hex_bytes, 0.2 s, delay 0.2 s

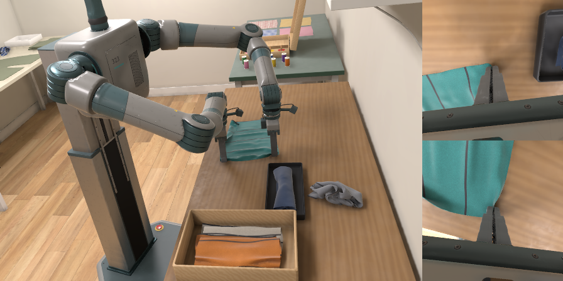R -62 881 1368, 0 100 0, 1 0 -100, 3. L 145 881 1370, 0 100 -1, -7 -1 -100, 3. Base. Camera 895, -7 50 86, 99 13 0

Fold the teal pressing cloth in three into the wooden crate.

7FE7EC6C9800800800F5C7F77F06CE800800800F48800800800
